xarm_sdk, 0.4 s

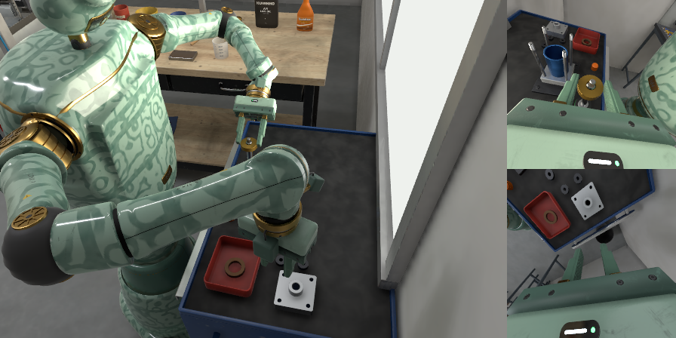R 514 -315 241, 0 0 -100, 95 -31 0, 32. L 362 98 138, 0 -88 -47, -100 0 1, 46. Base. Camera 575 -636 795, -19 68 -71, 97 22 -5
right.set_servo_cartesian([514.5, -314.8, 240.7, 180.0, 0.1, 72.1])
right.set_gripper_position(251)
left.set_servo_cartesian([362.1, 97.5, 138.0, 179.1, -61.8, -89.2])
left.set_gripper_position(355)
base.move(0.0, 0.0, 0.0)

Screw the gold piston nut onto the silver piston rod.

right.set_servo_cartesian([480.4, -223.8, 227.7, 180.0, 0.0, 77.5])
left.set_servo_cartesian([362.4, 98.1, 79.5, 179.2, -61.9, -89.3])
left.set_gripper_position(281)
base.move(0.0, 0.1, 0.0)
